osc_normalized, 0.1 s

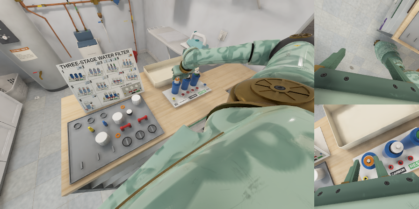R 406 -519 154, 44 -22 -87, -47 -88 -1, 38. L 318 466 334, 0 0 -100, 0 -100 0, 110. Base. Head -43 52. Camera 99 -52 576, 44 -42 -79, -69 -73 0

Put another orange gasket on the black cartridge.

[-0.038, 0.133, 0.012, 0.015, 0.018, 0.000, 0.31, 0.000, 0.000, 0.000, 0.000, 0.000, 0.000, -1.00, 0.000, 0.000, 0.000, 0.000, 0.000]
